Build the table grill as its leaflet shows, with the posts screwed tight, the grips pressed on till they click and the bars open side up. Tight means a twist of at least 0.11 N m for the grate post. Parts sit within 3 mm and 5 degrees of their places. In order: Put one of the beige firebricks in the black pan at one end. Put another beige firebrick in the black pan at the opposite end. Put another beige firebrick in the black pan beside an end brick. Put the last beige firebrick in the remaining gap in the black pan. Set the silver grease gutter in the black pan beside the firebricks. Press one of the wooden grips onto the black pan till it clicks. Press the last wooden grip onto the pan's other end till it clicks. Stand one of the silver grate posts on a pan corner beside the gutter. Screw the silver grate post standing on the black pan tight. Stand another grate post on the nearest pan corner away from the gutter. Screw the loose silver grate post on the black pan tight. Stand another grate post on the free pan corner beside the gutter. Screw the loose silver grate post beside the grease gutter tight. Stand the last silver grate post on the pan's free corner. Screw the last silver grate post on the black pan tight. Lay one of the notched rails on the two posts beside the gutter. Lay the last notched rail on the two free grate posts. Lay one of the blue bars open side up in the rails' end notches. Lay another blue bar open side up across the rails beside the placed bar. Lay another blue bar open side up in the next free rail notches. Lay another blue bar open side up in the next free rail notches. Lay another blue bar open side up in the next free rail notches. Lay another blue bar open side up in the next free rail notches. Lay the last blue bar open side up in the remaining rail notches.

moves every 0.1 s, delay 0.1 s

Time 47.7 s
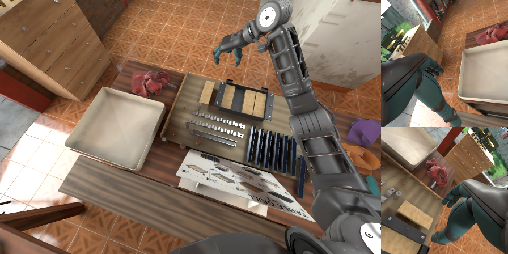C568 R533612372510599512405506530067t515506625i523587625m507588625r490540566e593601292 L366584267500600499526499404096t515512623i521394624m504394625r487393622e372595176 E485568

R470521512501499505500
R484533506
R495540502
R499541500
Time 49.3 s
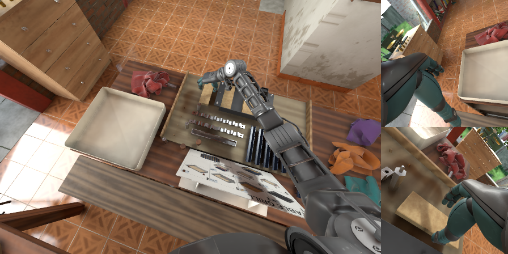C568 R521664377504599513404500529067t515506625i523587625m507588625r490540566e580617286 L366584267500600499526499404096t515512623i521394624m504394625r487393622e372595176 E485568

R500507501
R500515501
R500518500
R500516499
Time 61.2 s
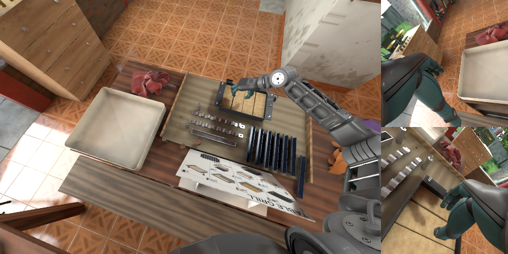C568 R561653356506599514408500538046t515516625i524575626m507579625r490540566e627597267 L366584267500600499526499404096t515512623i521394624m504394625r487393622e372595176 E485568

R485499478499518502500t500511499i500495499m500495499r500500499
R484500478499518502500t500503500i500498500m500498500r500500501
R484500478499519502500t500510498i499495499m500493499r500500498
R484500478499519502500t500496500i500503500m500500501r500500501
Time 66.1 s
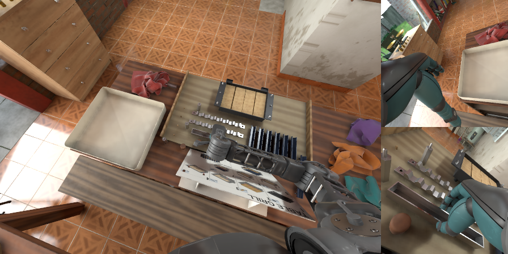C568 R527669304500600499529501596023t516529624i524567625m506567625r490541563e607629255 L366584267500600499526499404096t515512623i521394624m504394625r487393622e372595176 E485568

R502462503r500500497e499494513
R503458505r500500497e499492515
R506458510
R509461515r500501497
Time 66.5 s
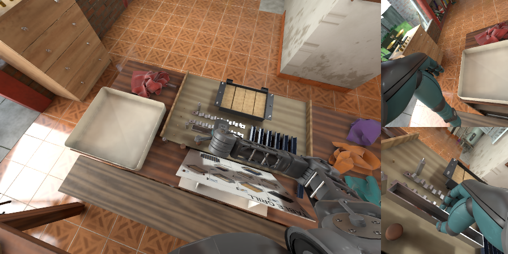C568 R528653306500600500529500596022t515529624i524566625m507567625r490541559e607626260 L366584267500600499526499404096t515512623i521394624m504394625r487393622e372595176 E485568

R515465521
R519469528
R523476534r500501499
R527483539
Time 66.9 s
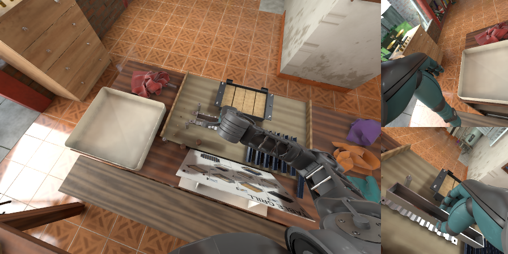C568 R533640315500600500529500596022t515529624i524566625m507566625r490542557e608622264 L366584267500600499526499404096t515512623i521394624m504394625r487393622e372595176 E485568

R529491541e516483505
R529496542e515484504
R529498543
R529499542
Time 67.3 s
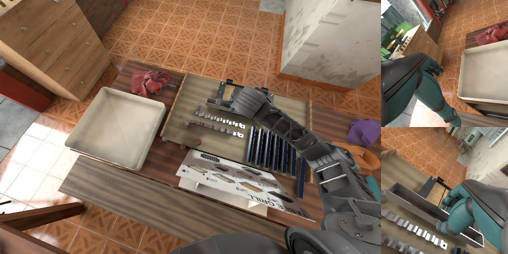C568 R545635332500600499529501596022t515529624i524566625m507566625r490542556e614615267 L367584267500600499526499404096t515512623i521394624m504394625r487393622e372595176 E485568

R529499542
R529499542
R529499542
R529501542
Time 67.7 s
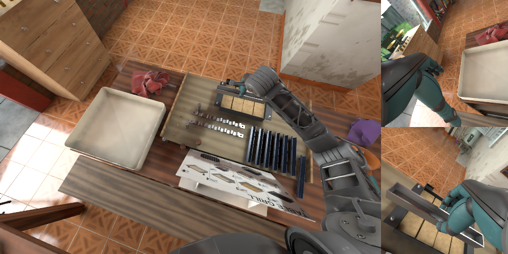C568 R559635354500600499529501596022t515529624i524566625m507566625r490542556e616610270 L366584267500600499526499404096t515512623i521394624m504394625r487393622e372595176 E485568

R529503542
R528506541
R526512538
R523518533
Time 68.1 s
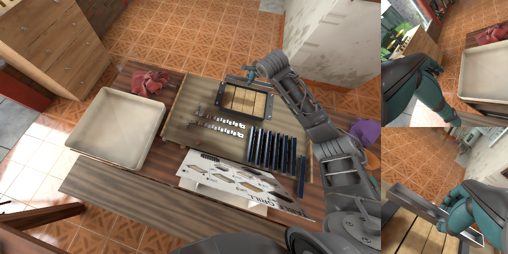C568 R570637370500600499529501596022t515529624i524566625m507566625r490542556e614609273 L366584267500600499526499404096t515512623i521394624m504394625r487393622e372595176 E485568

R517525525
R512530518
R507530511
R502526505e497504499
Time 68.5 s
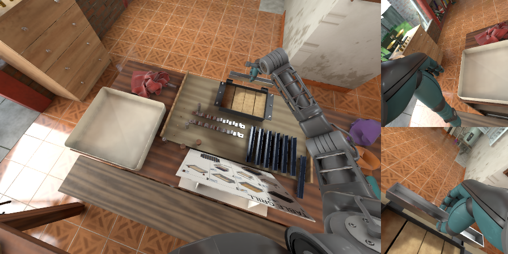C568 R578647382500600499529501596022t515529624i524566625m507566625r490542556e610610276 L366584267500600499526499404096t515512623i521394624m504394625r487393622e372595176 E485568

R500515501
hold
hold
hold
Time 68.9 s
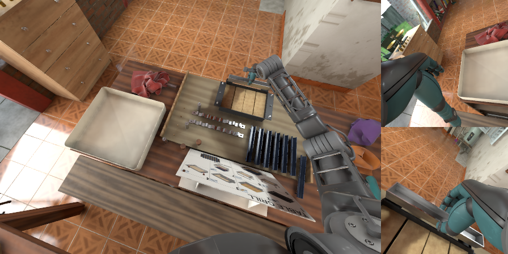C568 R579654383500600500529500596022t515529624i524566625m507566625r490542556e609611276 L366584267500600499526499404096t515512623i521394624m504394625r487393622e372595176 E485568

R500501500501500500500
R500503500502500500500
R500505500
R500506500
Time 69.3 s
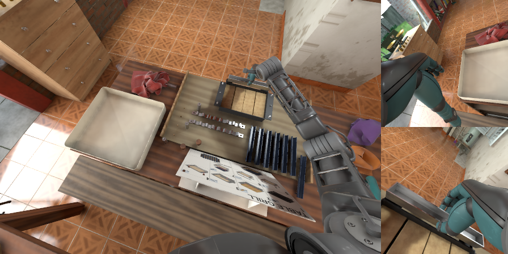C568 R579655383500600502529498596022t515529624i524566625m507566625r490542556e609611275 L366584267500600499526499404096t515512623i521394624m504394625r487393622e372595176 E485568

R499504499
R499502498
R499503498
R500504499
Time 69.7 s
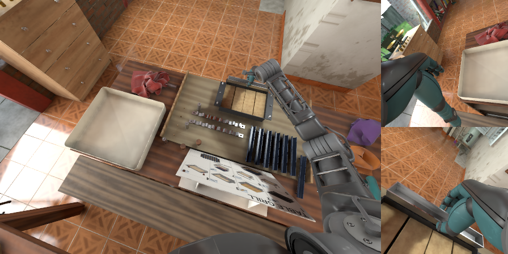C568 R579657382500600502529498596022t515529624i524566625m507566625r490542556e609612275 L366584267500600499526499404096t515512623i521394624m504394625r487393622e372595176 E485568

R500506500
R500507500t502515496i499492498m499492498
R500505500t501505499i500497499m500497499
Rt500499500i500501500m500501500
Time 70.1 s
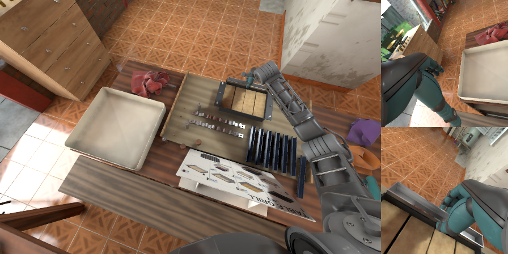C568 R579660382500600502529498596023t515528624i524567625m506567625r490542556e609613274 L366584267500600499526499404096t515512623i521394624m504394625r487393622e372595176 E485568

Rt500497500i500503500m500503500
Rt500497500i500504500m500504500
hold
R500500500i500501500m500501500
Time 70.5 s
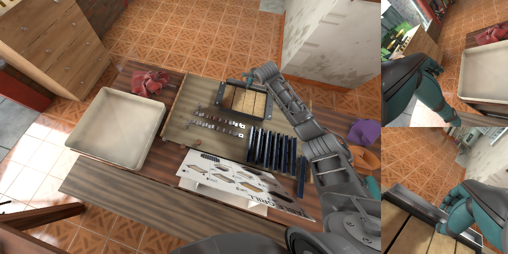C568 R579660382500600502529498596030t515525624i524570625m507570625r490542556e609613274 L366584267500600499526499404096t515512623i521394624m504394625r487393622e372595176 E485568

Rt500498500r500499501
Rr500499505
Rr500498506
Rt500499500i500501500r500499506
Rm500501500r500499505
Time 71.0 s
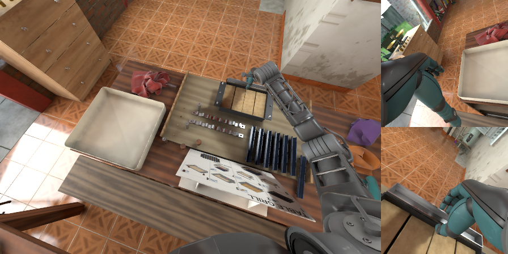C568 R579660382500600502529498596032t515523624i524571625m507571625r490540562e609613274 L366584267500600499526499404096t515512623i521394624m504394625r487393622e372595176 E485568

hold
R500498500r500500502
R500487500
R499476499t500495500i500504500m500504500
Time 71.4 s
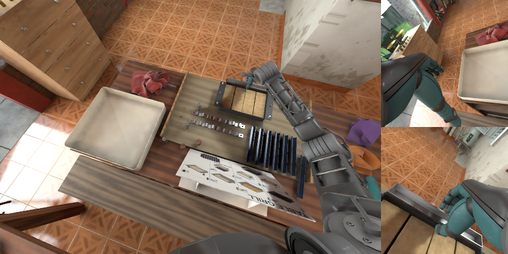C568 R579657382500600502529498596034t515523624i524571625m507572625r490540566e609612275 L366584267500600499526499404096t515512623i521394624m504394625r487393622e372595176 E485568

R494475494500497500500
R488481486500492500500
R481490477500487500500
R475497470499484500500
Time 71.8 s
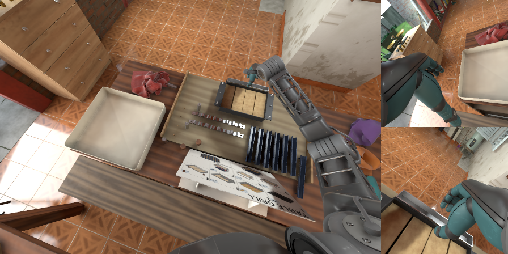C568 R575649378500600502521498598042t515518624i524575625m507575625r490540566e612611274 L366584267500600499526499404096t515512623i521394624m504394625r487393622e372595176 E485568

R472500468499483500500
R472500468500482500500
R472500468500482500500e515493487
R472501467499482500500
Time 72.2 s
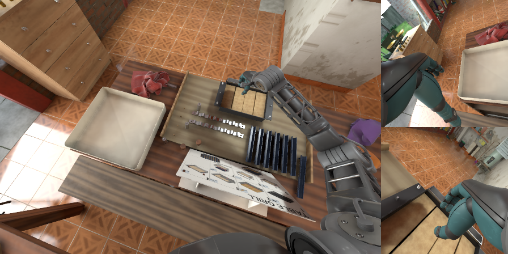C568 R561649362500600502492498600042t515518624i524575625m507576625r490540566e621609266 L366584267500600499526499404096t515512623i521394624m504394625r487393622e372595176 E485568

R472501468499482500500
R472500468499482501500
R473500468499482501500
R473500468499482500500
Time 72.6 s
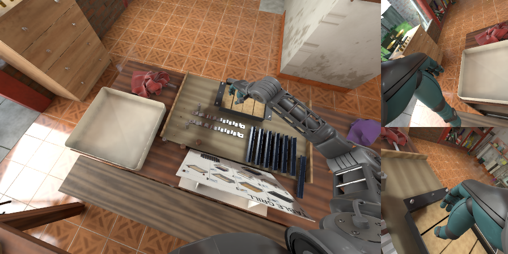C568 R550649347500600501465499594042t515518624i524575625m507576625r490540566e625607262 L366584267500600499526499404096t515512623i521394624m504394625r487393622e372595176 E485568

R472500468499482500500
R472500468499482500500
R472500468500483500500
R472500468500483500500
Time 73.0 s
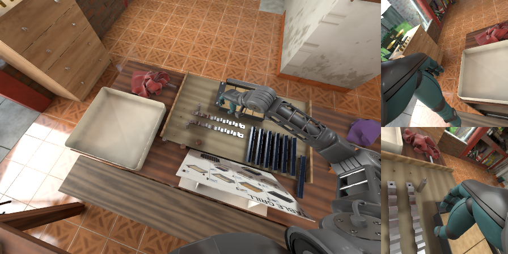C568 R539649335500600501444499583042t515518624i524575625m507576625r490540566e626607261 L366584267500600499526499404096t515512623i521394624m504394625r487393622e372595176 E485568

R472501467499482500500
R472500468499482500500
R472500468499482500500
R472500468499482500500
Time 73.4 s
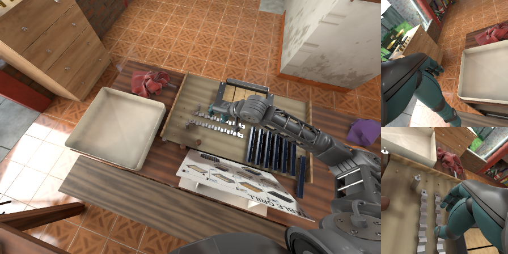C568 R525649318500600501421500562042t515518624i524575625m507576625r490540566e624609261 L366584267500600499526499404096t515512623i521394624m504394625r487393622e372595176 E485568

R472500468499482500500
R472500468500482500500
R472500468500482501500
R473503469499483500500
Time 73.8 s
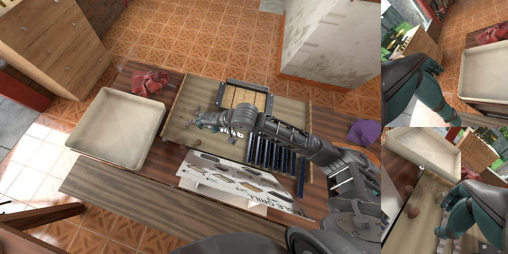C568 R515649306500600501409500541042t515518624i524575625m507576625r490540566e621612263 L366584267500600499526499404096t515512623i521394624m504394625r487393622e372595176 E485568

R481513478499488500500
R489524488499494500500
R497529494500498500500
R499525498
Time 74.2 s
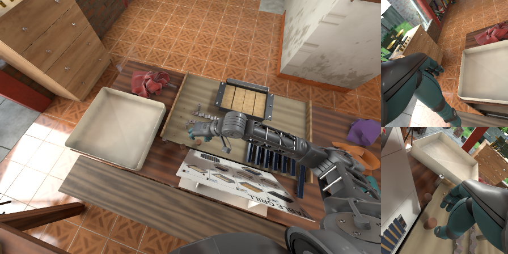C568 R508656297500600500404501527042t515518624i524575625m507576625r490540566e616616263 L366584267500600499526499404096t515512623i521394624m504394625r487393622e372595176 E485568

R501516500
hold
hold
hold
hold
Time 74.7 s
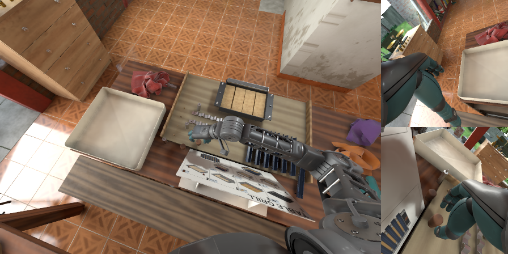C568 R508662297500600500404500527042t515518624i524575625m507576625r490540566e616618261 L366584267500600499526499404096t515512623i521394624m504394625r487393622e372595176 E485568

Re497506496
R499500500e494513491
R499500499499499500500e493514489
Re495508493
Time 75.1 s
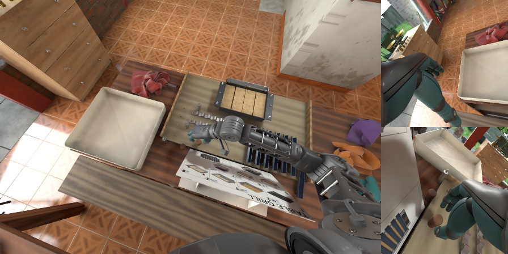C568 R508661297500600500404500527042t515518624i524575625m507576625r490540566e614622258 L366584267500600499526499404096t515512623i521394624m504394625r487393622e372595176 E485568

hold
hold
hold
R500507500
R500514499
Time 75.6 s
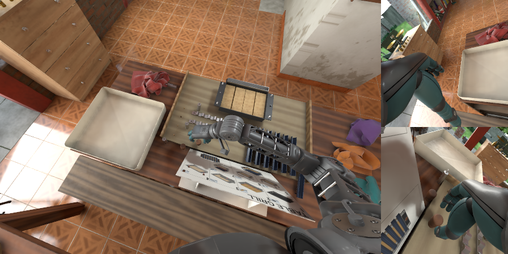C568 R508662297500600499404500526042t515518624i524575625m507576625r490540566e614623258 L366584267500600499526499404096t515512623i521394624m504394625r487393622e372595176 E485568

R500516499
R500514499
R500508499
hold
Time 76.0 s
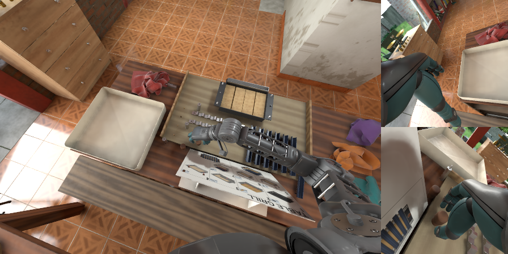C568 R508668297500600499404500527042t515518624i524575625m507576625r490540566e613624256 L366584267500600499526499404096t515512623i521394624m504394625r487393622e372595176 E485568

R500500500
Rt500505500i500495500m500495500
hold
Rt500505500i500495500m500495500
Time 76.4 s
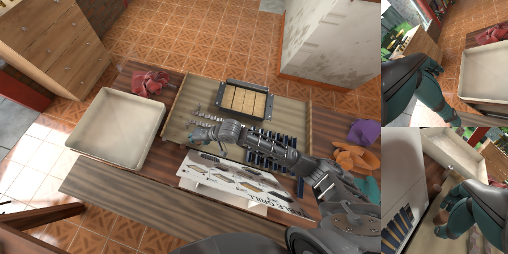C568 R508668297500600499404500526037t515520624i524573625m507573625r490540566e613624256 L366584267500600499526499404096t515512623i521394624m504394625r487393622e372595176 E485568

Rt500504500i500495500m500495500
Ri500495500m500495500
Rt500503500i500495500m500495500
Rt500503500i500495500m500495500
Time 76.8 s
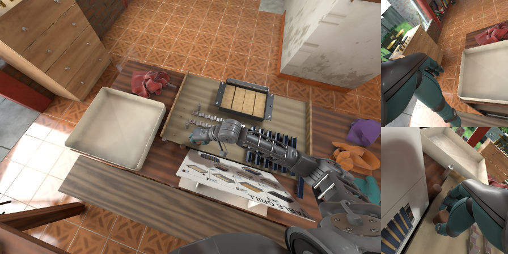C568 R508668297500600499404500526026t515525624i524566625m507567625r490540566e613624256 L366584267500600499526499404096t515512623i521394624m504394625r487393622e372595176 E485568

Rt500503500i500495500m500495500
Rt500499500i500497500m500499500
Rt500506499i499498499m499497499r500500499
Rt501513496i499496498m499495497r500500497
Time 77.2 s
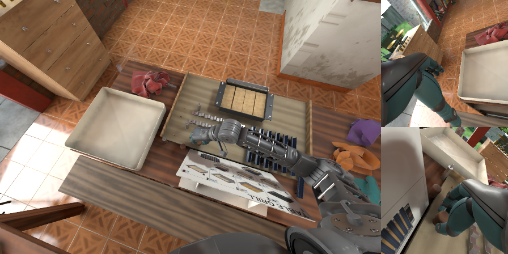C568 R508668297500600499404500526023t515525624i524563626m507564626r490540566e613624256 L366584267500600499526499404096t515512623i521394624m504394625r487393622e372595176 E485568

Rt501516496i499495498m499494497
R500498500i499494498r500500497
R500485500i499493498m500492497r500500497
R501471501
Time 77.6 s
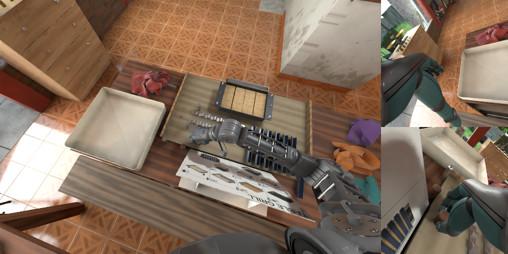C568 R508666297500600499404500526020t515528624i524563625m506563625r490540562e614623256 L366584267500600499526499404096t515512623i521394624m504394625r487393622e372595176 E485568

R503463502r500500497
R505459503
R510459505r500501497
R516461509
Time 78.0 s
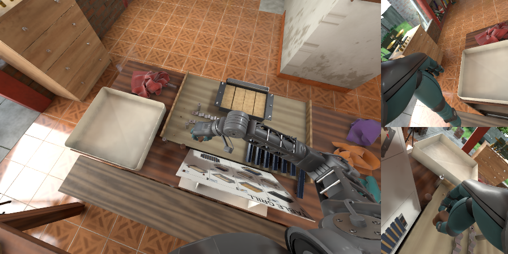C568 R509651298500600500404500526020t515528624i524562625m506563625r490540559e615620260 L366584267500600499526499404096t515512623i521394624m504394625r487393622e372595176 E485568

R524465513t501516496i498492498m500492497r500501498
R531469516r500501499
R538477519
R543485522r500501499
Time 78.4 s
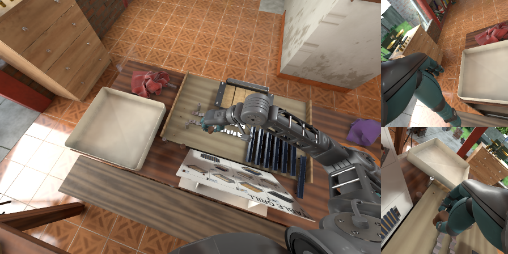C568 R521636304500600500404500526019t515528624i524562625m506563625r490542557e622610262 L366584267500600499526499404096t515512623i521394624m504394625r487393622e372595176 E485568

R546493523e527471485
R546497524
R546499523
R546500524
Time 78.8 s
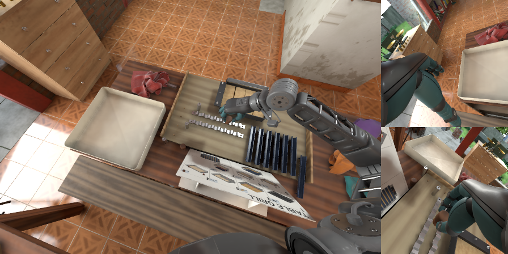C568 R543633316500600499404500526019t515528624i524562625m506563625r490543556e636594255 L366583267500600499526499404096t515512623i521394624m504394625r487393622e372595176 E485568

R547501524
R546500523
R546500523e507486492
R546500523
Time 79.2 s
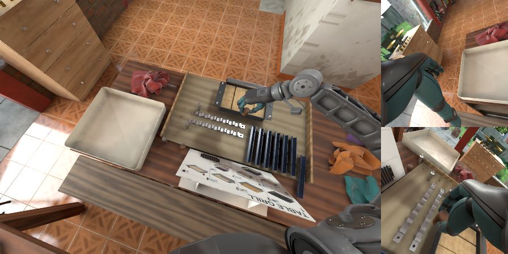C568 R561633325500600499404500526019t515528624i524562625m506563625r490543556e640585252 L366583267500600499526499404096t515512623i521394624m504394625r487393622e372595176 E485568

R546501523
R546501523
R546503523
R546504523
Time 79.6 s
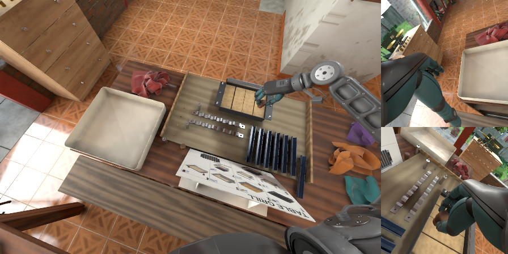C568 R581634336500600499404500526019t515528624i524562625m506563625r490543556e641585251 L366584267500600499526499404096t515512623i521394624m504394625r487393622e372595176 E485568

R544509522
R539514520
R532521516
R525526512
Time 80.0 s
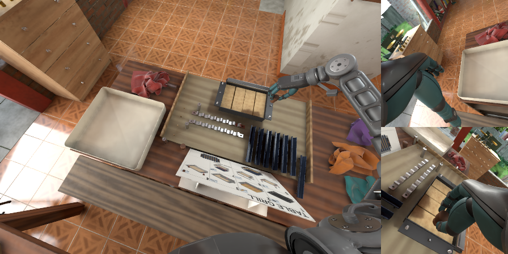C568 R599639345500600499404500526019t515528624i524562625m506563625r490543556e638589254 L366584267500600499526499404096t515512623i521394624m504394625r487393622e372595176 E485568

R515528507
R506525503t500515495
R502515501
R501505501
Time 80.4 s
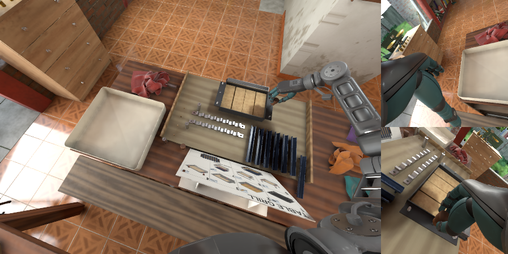C568 R605650348500600499404500526019t515528624i524562625m506563625r490543556e634595257 L366584267500600499526499404096t515512623i521394624m504394625r487393622e372595176 E485568

hold
hold
R499501499499500502500t501519494i498491497m500490496
R499503498499500504500t503530488i497485494m499485493r500500501
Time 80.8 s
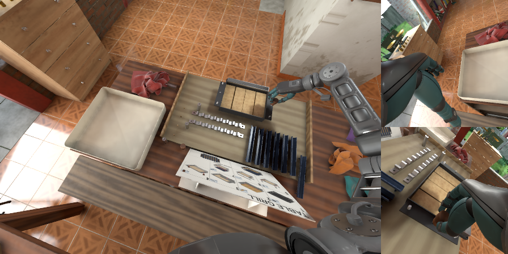C568 R605650348500600499404501526019t515528624i524562625m506563625r490543556e634596257 L366584267500600499526499404096t515512623i521394624m504394625r487393622e372595176 E485568

R499506499499500503500t504534485i497483493m499483492
R500509499t504535485i498482493m499482492r500501500
R500509500
R500508500i497482493m500482492
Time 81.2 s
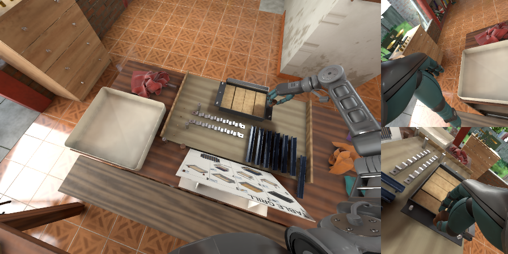C568 R605654347497600498404498527017t515529623i525561625m504563625r490543556e633598257 L366584267500600499526499404096t515512623i521394624m504394625r487393622e372595176 E485568

R500507500m501481491
R499507500
R499510500
R499512499
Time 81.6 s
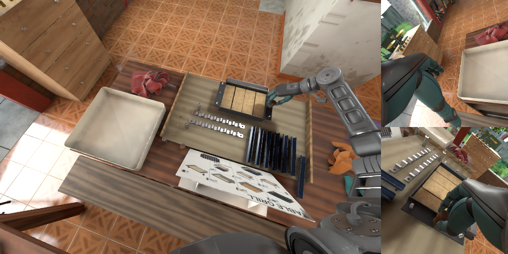C568 R605655348497600498404497527017t515530624i524561625m505563625r490544556e632599257 L367584267500600499526499404096t515512623i521394624m504394625r487393622e372595176 E485568

hold
R499511499
hold
hold
R499505499
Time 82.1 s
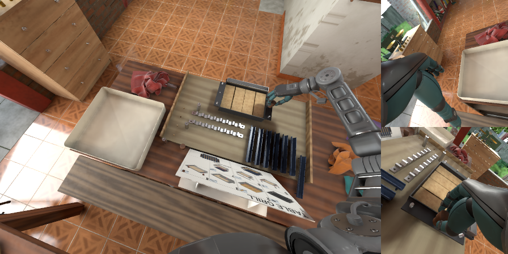C568 R605655348497600498404497526017t516529624i524561625m505563625r490544556e632599257 L367584267500600499526499404096t515512623i521394624m504394625r487393622e372595176 E485568

R499500499t502527490i497487495m500486494
R499499500t501510498i499495499m500495499e501496500
Rt500499500i500501500m500501500
R499500500t500497500i500503500m500503500
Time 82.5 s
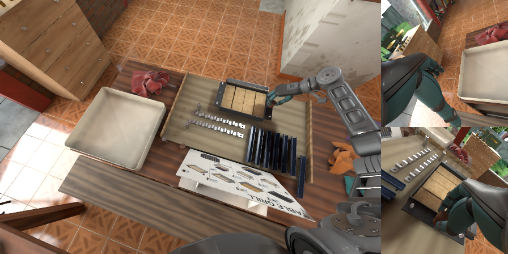C568 R605655348497600498404498527019t516528624i524562625m505563626r490544556e633599258 L366584267500600499526499404096t515512623i521394624m504394625r487393622e372595176 E485568

Rt500496500i500505500m500505500
Rt500492500i500511500m500511500r500498504
Rt499492500m501508500r500497506
Rt499496500r500497507
